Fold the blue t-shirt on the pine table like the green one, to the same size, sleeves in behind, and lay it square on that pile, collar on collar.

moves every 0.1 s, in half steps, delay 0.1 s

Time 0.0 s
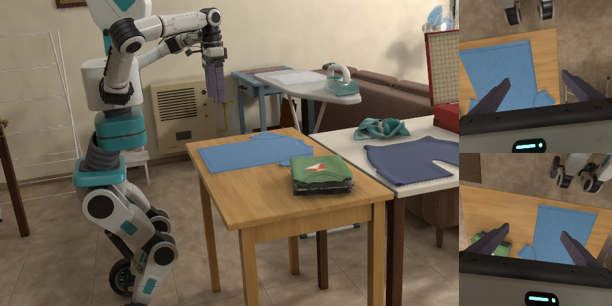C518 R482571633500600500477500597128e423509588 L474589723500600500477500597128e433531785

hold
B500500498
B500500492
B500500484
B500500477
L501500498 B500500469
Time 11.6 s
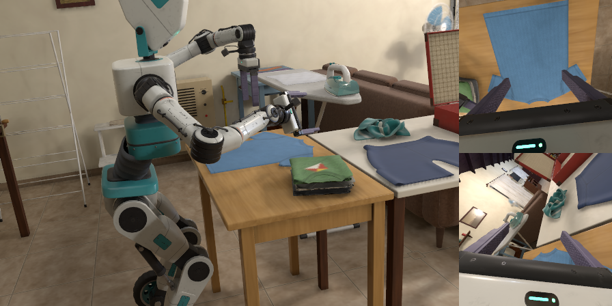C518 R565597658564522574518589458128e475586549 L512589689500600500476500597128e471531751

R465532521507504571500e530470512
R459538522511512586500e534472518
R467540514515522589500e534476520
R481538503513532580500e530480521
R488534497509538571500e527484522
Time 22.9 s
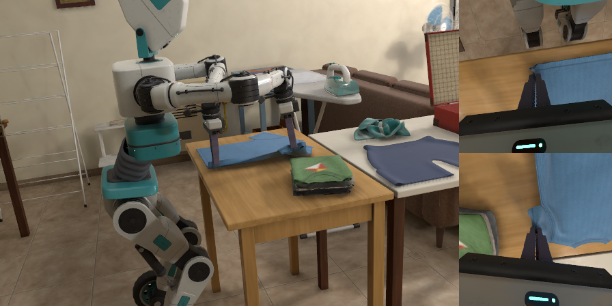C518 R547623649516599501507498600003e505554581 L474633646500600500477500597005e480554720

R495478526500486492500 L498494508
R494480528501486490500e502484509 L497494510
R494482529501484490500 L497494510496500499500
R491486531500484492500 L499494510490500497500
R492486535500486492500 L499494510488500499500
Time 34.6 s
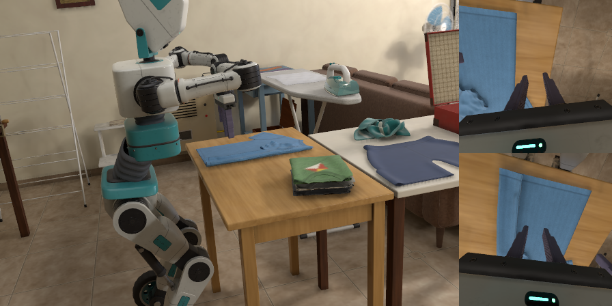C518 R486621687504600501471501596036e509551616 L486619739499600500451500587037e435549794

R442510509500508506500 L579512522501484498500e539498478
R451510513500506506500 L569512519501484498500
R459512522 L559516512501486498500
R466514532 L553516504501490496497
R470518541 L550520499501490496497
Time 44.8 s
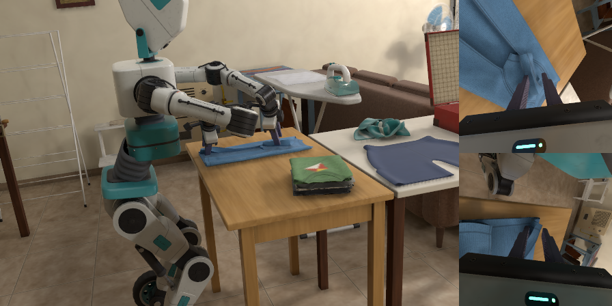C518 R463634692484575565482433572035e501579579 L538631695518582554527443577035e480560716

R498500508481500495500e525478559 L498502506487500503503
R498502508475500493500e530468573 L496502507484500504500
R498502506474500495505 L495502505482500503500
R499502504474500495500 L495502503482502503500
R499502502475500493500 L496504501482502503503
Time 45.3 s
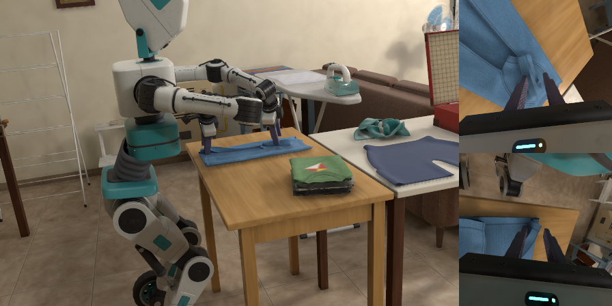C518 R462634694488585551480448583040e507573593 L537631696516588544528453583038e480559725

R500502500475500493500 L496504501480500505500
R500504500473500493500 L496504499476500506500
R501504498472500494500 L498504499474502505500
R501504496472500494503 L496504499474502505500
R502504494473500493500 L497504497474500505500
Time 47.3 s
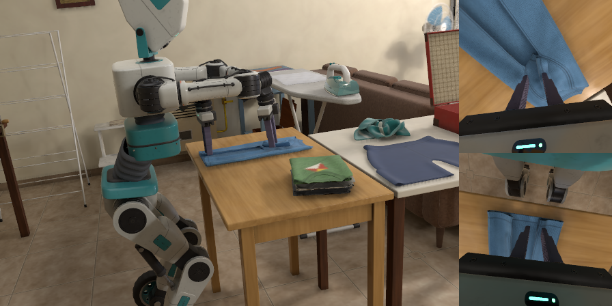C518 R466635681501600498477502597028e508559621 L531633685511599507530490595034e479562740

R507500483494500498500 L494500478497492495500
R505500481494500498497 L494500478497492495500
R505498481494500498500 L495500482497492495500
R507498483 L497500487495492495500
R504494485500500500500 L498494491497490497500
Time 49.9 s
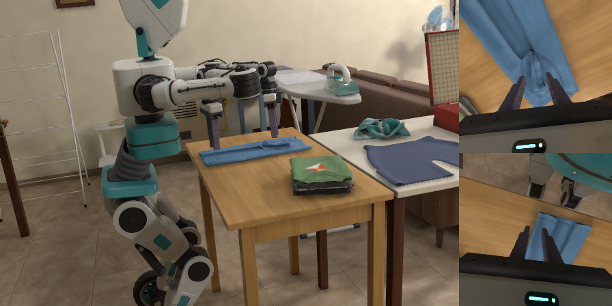C518 R475621652500600501464499593029e506551585 L534626691505599489515510598052e476563749

R512492466498492499500 L501530504
R511494468499492502500 L499532504
R513494468499492502500 L499528502
R513494468498492499500 L500520500
R513494468498492499500 L501510498
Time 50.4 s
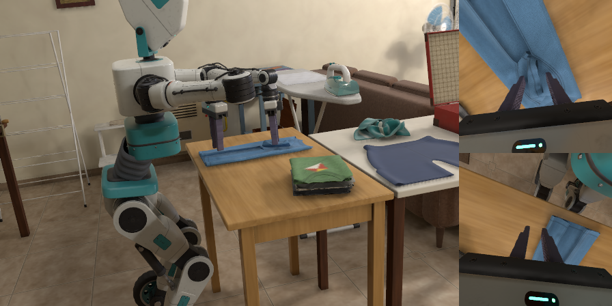C518 R478619642500600500456500590029e500552570 L534634692505599489515510598052e475567750

R512494470500490500500 L501502496500500500496
R512496470500488500500 L499500489
R514496471501486498503 L497500487500500500494
R516496473502486499500 L498500485
R520496474502486501500 L497500482
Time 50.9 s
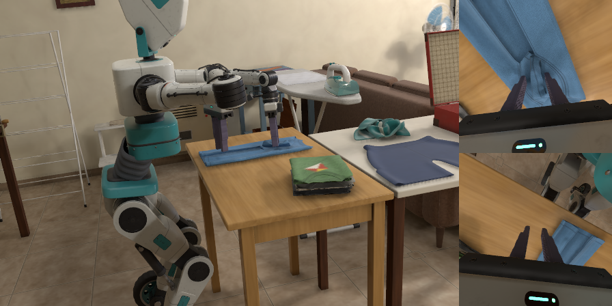C518 R482617634500600501445499584029e492553559 L534635689505599489516511598046e476568748

R522496475500486500500 L497500481
R523494475500486500500 L498500479500500500496
R523494475502486499500 L497500481
R525496476502484499500 L497500482500500500497
R529496479500484500500 L497500482501500498500
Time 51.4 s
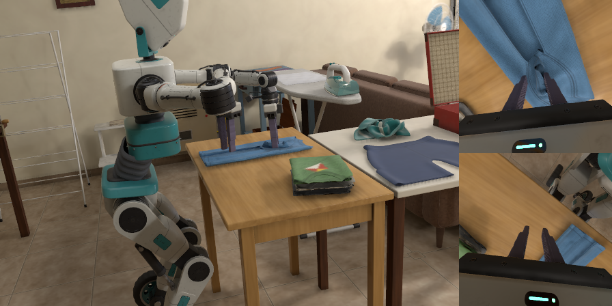C518 R488616628500600503435498576032e486554552 L533635684505599489515510598039e477568745

R531496479500486500500 L499500481501500496497
R531496479502486499500 L497500481501500496500e505494491
R533496480502486499500 L496500478501500496497e501492496
R534496480502486499500 L496498478501500496500
R534496480500486500500 L499498481501498496496
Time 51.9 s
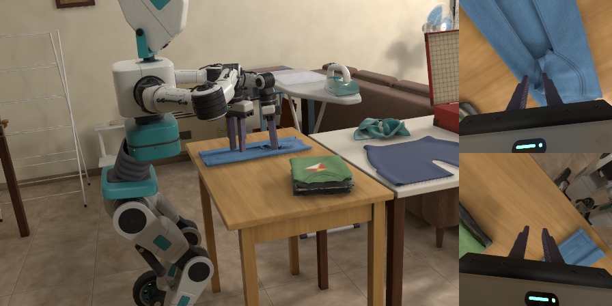C518 R497615622500600505425496566032e480555546 L532635678508599490516509598033e478567742

R536496483500486500500 L498500483499498496500
R537496485502484499500 L498502485499500496497
R538498483502484499500 L498500491501500496500
R540498484501486498500 L498498493501500496500
R541496486501486498500e500492500 L499492496501502498500
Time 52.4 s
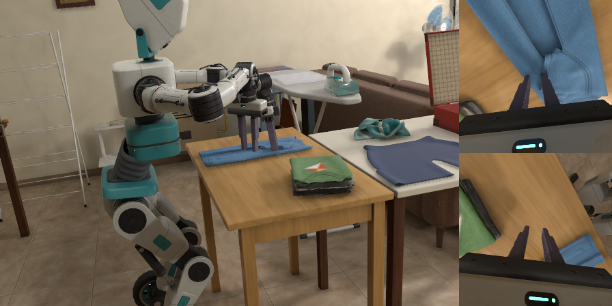C518 R507614617499600507416495554032e478556545 L532634674512599491515508599026e478567741

R541496486502486499500 L502486501499504502503
R543498487502486499500 L504474501499506502500
R542498489500486500503 L506464502499506502504
R542498489500486500500 L507456504501504502500
R540498490502486499500 L507456504501504502500
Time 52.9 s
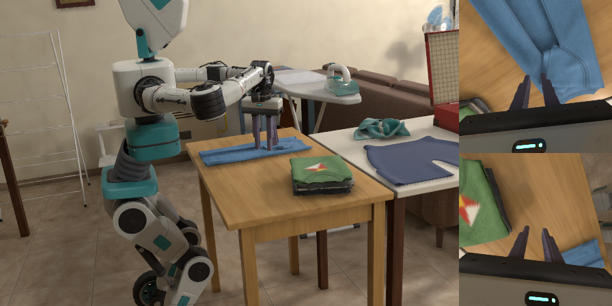C518 R520613613497600508409495540032e480555546 L533626675510599490519508598030e479563740

R524498494 L506472502
R509500498501498498500 L501492502
hold
hold
hold
hold
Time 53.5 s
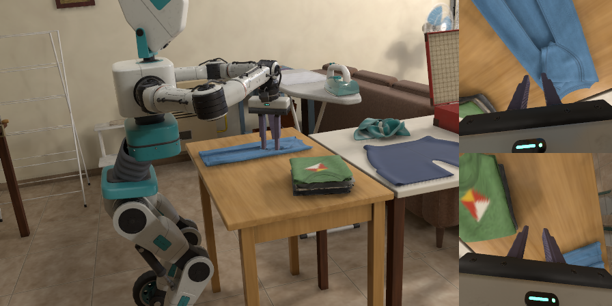C518 R523613613498600509407495537035e481555547 L534623675510599490521508598030e479561739

R516500519500494500500 L502496523498510499500
R532500536502488499500 L501492548498520499500
R538500542504486499500 L503492557498522499500e487494548
R537500539504486499500 L502492552501522498500
R535502539504486499500 L503492549501522498500
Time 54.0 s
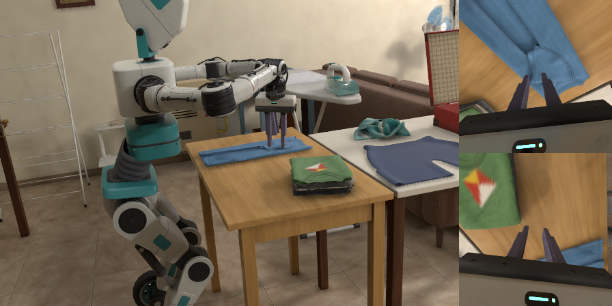C518 R531613621497599511404494527035e488555554 L534621686509599488536508593030e476561749

R534502541505486497497 L503494549501522498503
R534502541505486497500 L504494547501522498500
R532502540505486497500 L505496541500522500500
R531502540504486499500 L508498538500522500500
R530502542502486499500 L509498536499522498500
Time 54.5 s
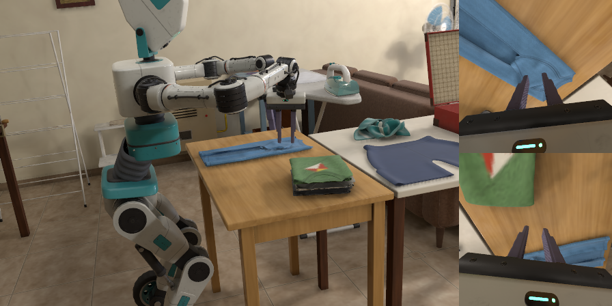C518 R540614632496599515401494513032e496556564 L536620698508599486555508583033e473561756

R528502541503486497500 L508498529499522498500
R526504540505488497500 L510500524501522498500
R524506540504490499500 L514502518501520498500
R523506544502490499500e520496541 L516502517501518498500e501500498
R524506548501490496500e519494545 L518504517501518498500e502494494
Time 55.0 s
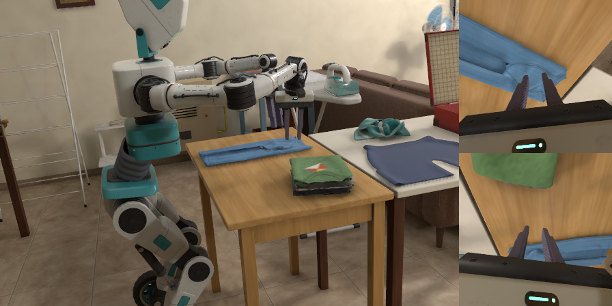C518 R547615644495598517400495501032e503556575 L539620705507598483571507570033e473561758

R523508550501492496500 L519504516501520496500
R523514550502492499500 L519506514499520496500
R523516552502492499500 L519508514499518496500
R523516552503492497500 L521510514501518496500
R521514551501492496500 L521510514501520496500
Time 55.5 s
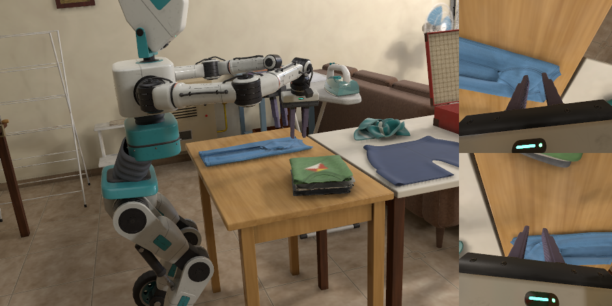C518 R553618657495598518400496493032e507557587 L544621709506598482582505557033e473561757

R520516549501492498500 L520512512499520498500
R520518549502492499500 L520512512499518498500
R518520547503492497500 L520512512501518496500
R515518542501490496500 L518512511501518496500
R513518537501490496500 L514514508501520496500
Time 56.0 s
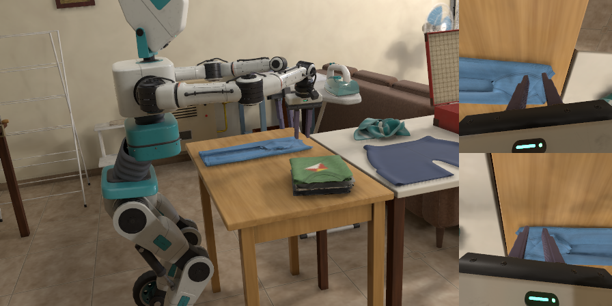C518 R559624671495598519401498484032e509560605 L550625712505598481592503539033e475563751

R512518532503492497500 L515514506501520496500
R510518525502492499500 L513512504499518496500
R509516521501492498500 L510512503499516496500
R506516516 L507514504501510498500
R505516512 L506514500
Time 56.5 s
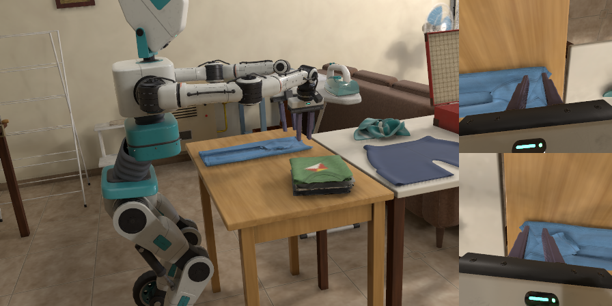C518 R561628678495598520403500477032e509563615 L553629714505598480597500523033e477564747

R504516507 L505514497
R503514505 L504514499
R501508502
hold
R500500500 L500500500
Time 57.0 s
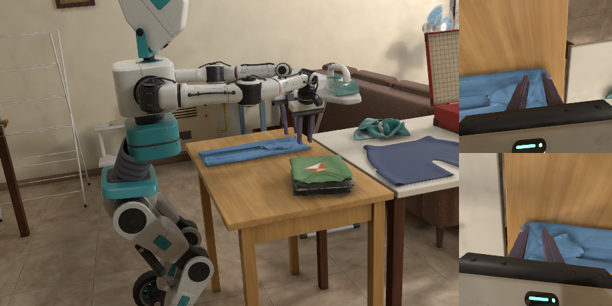C518 R562631680495598520403500477032e509564617 L554631713505598480597500523033e477565745

hold
R500502500 L500502500
R500508500498500499500 L501508498504500501500
R499514502494500498500 L501514498506500502500
R499516504492500498500 L501516498508500502500
R499514502492500498503 L502516501508500502500
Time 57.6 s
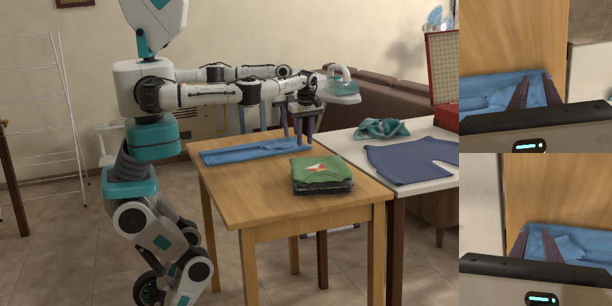C518 R562634680496599516403500477032e508565619 L554634713504599484597500524033e478566742

R499514502494500498500 L501512498508500502500
R500512500494500498500 L501512498506500500500
R500510500 L500510500504500499500
R499510502498500499497 L499510502
R500510500 L500510500
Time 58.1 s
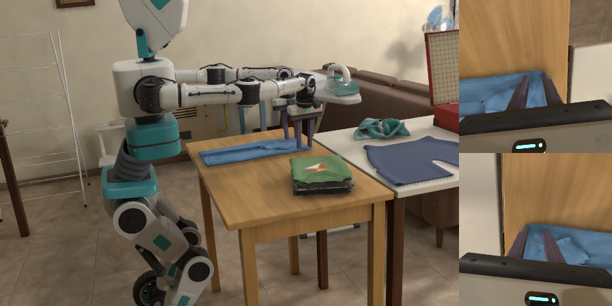C518 R562637680497599512403500477035e508566622 L554637713503599488597500523033e479567739

R500508500 L500508500
R500506500 L500508500
R502506501 L501508498
hold
hold
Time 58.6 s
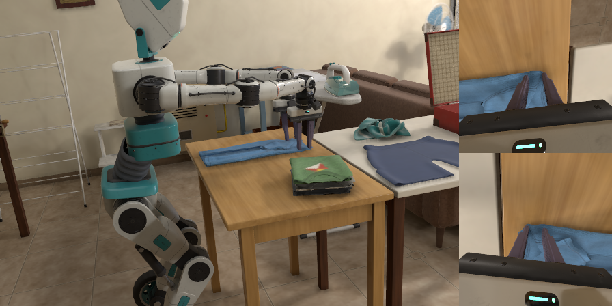C518 R562638680497599512403500477032e507566623 L554638713503599488597500524033e479567738

R496506499500500500495e503494490 L496506499500500500494
R494506498500500500490 L492506498500500500490
R492506498500500500490 L492506498499500502490
R494506498500500500490 L494506498499500502492
R494506498500500500490 L496506499
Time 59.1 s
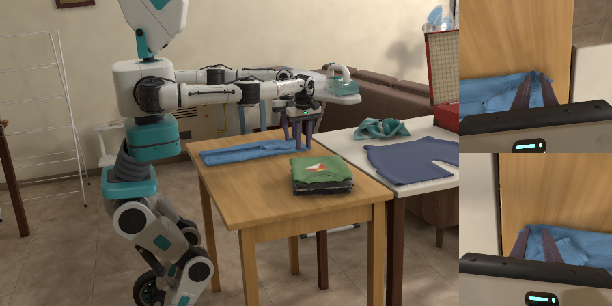C518 R560638680497599512403500477022e508565620 L552638712503599488597500523019e478568740

R497506497500500500492 L496506499500500500497
R497506497 L494506498
R496506499499500502497 L496506499500500500495
R494506498 L494506498
R494506498500500500495 L494506500498500499497
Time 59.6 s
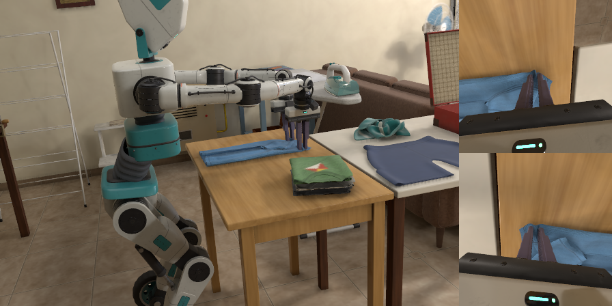C518 R559638680497599512403500477012e508565619 L551638712503599489597500524011e478568742

R494506498 L494506498
L496506499499500502500
hold
hold
hold
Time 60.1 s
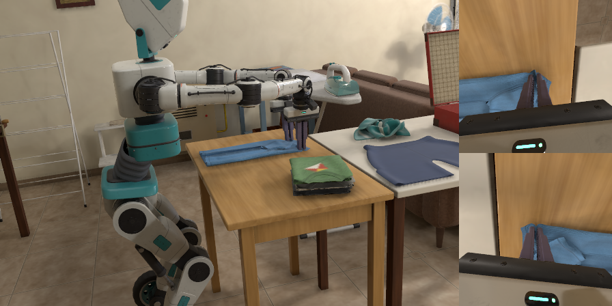C518 R559638679498599512403501477007e508565618 L551638712503599488597500523008e477568743

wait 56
R490494497 L490494499500500500500e497490518
R483482495501500498500 L482482497501500498500
R481476495 L480476497501500498495
R481474495501500498500 L481474495501500498500
R481476495501500498500 L480474497501500498500
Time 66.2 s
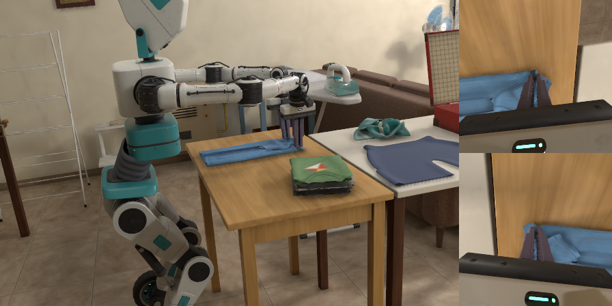C518 R555633678499599512403502477006e509563611 L547633711505599489597498524003e475566751

R481476495501500496500 L480476497501500498500
R481474495 L481476495501500496500
R478474496501500498500 L479474494
R476474496501498498500 L476474496501502498500
R477474494501498498500 L476474496501502498500
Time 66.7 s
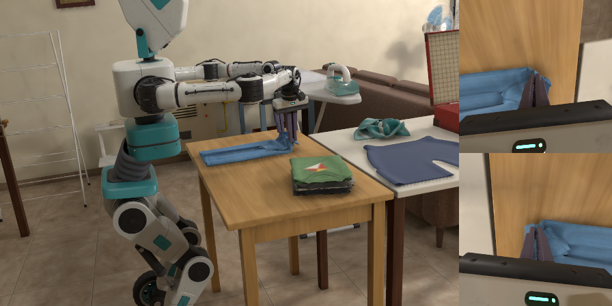C518 R549627677503599513403506477006e509560605 L542627710508599490597495524003e473563757

R476474496501500496500 L477474494501500496500
R476474496 L477474494
R475474493501500498500 L474474495499500498500
R475472493501500496500 L475472493499500496500
R475472493501500496500 L474472495501500496500
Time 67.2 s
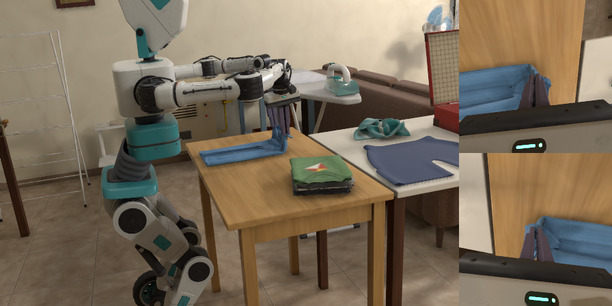C518 R542618675507599514403510477006e509556597 L534619708513599490597490523003e469560764

R474474495501500498500 L472474494503500497500
R472474494501500498500e495482480 L472474494501500496500
R472474494501500496500e495482480 L473472493
R473474493501500496500e495482482 L473474493501500498500
R473474493501500496500 L473476493501500496500e490484514
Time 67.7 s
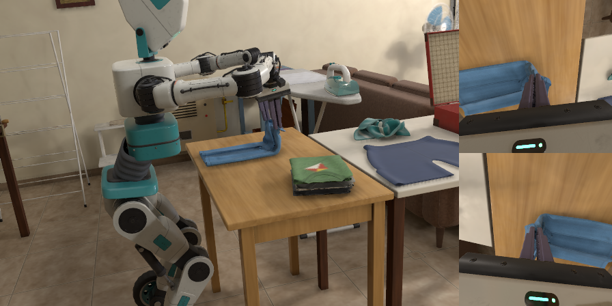C518 R535611674511598515404514477006e507551591 L526611706516598491596486523003e467557768

R471476494501500496500 L471476494501500496500e490478512
R471474494501500496495 L471474494501500496500e490486512
R471476492501500496500 L471476494501500496500e490492512
R471476494501500496500 L472476494501500496500e491486510
R469480493501500496500 L471478492501500496500
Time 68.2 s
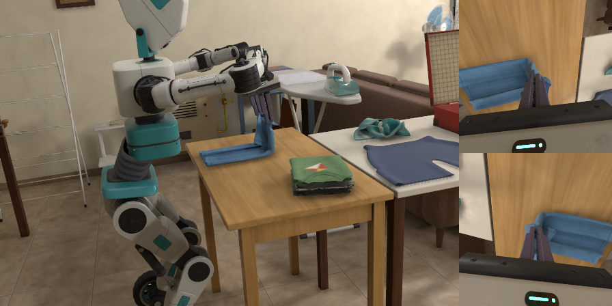C518 R527605672515597516404519477005e506547587 L519605705520598492596482523003e464553771

R469480491 L469480491501500496500
R471480492499500496500 L469480493501500496500
R471482494 L471484494501500496500
R469486493501498496500 L471488494501500496500
R469490491501500496500 L469490491501500496500
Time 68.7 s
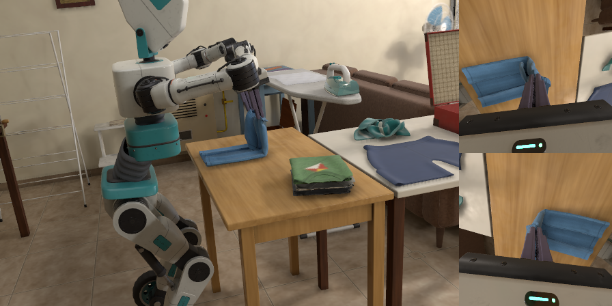C518 R519599670519597517405522477004e505545585 L511599703525597493595477523003e462550773

R471496492 L469494491
R472504494 L472502494502500501500
R472508494 L472508494
R471512494498500501500 L471512494501500502500
R471514494 L471514494
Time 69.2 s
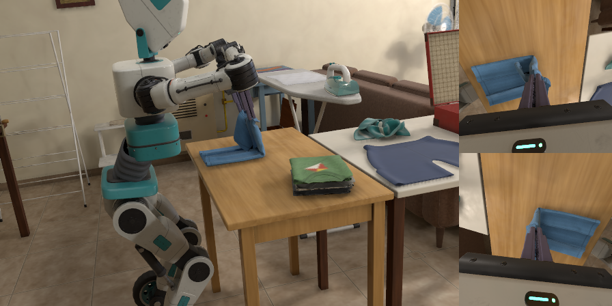C518 R510600668520597516405524478004e504544583 L502600701525597494594476523003e461550774

R474514495 L475514493
R485508496499500502500 L487510496499500502500
L496504499
hold
hold
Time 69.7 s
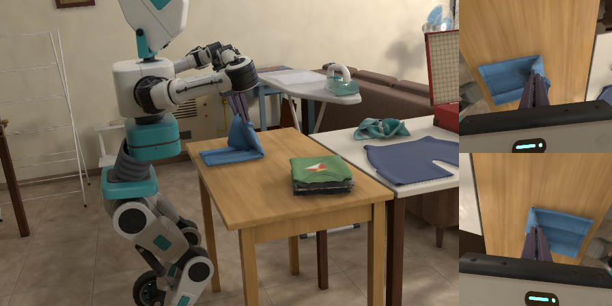C518 R506602667519597516405522477004e504544582 L498602700524597494595478523003e461550775

R500500500
hold
R496504499 L494502498
R485512496 L485510496502500501500
R474518495 L474518495
R472520494498500501500 L471520494
R473520493 L472522494499500502500
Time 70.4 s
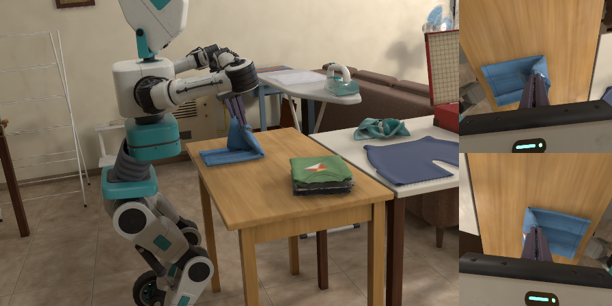C518 R502605666519597516405522478004e504545582 L494605699524597495595477523003e461551774

R473522493 L474522495
R474524495499500502500 L475522493501500502500
R474524495497500503500e503502505 L473524493501500504500
R475524493497500503500 L474526495501500504500
R475524493498500506500 L474526495501500504500e501506502
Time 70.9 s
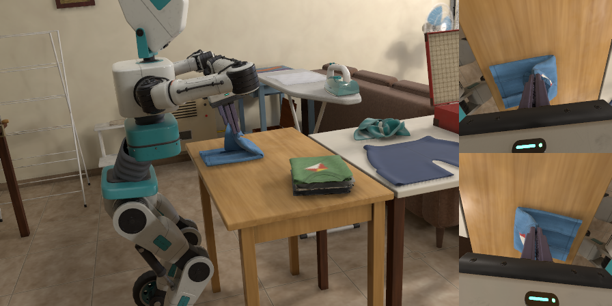C518 R494612664517598513405520477004e505547583 L486612697521598496595480523003e462555774

R474526495498500506500 L475524493498500506500
R477526494498500506500 L477524494498500506500
R477526494498500506500 L476528496500500506500
R477526494497500503500 L476526496500500506500
R476526496497500503500 L476526496
